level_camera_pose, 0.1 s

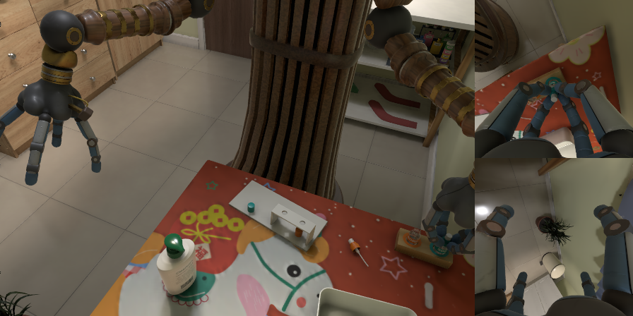R -438 563 594, -29 87 -41, -93 -35 -9, 195, tips 0 -110 179, 110 0 179, 0 109 179, -110 0 179. L 472 690 460, 0 100 -1, 99 0 -11, 13, tips 0 16 178, 14 -7 177, -8 -17 177, -16 8 177. Base. Camera 762, 0 69 72, 100 0 0
R390641399471587459407465491195t500500500i500500500m500500500r500500500 L618673365500600499599500489013t500500500i500500500m500500500r500500500 B500500500

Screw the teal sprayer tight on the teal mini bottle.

R391641398471587459407465491195i501500501r499500501 L618676365500600500586500450000t500488494i485506492m508516492r517492491
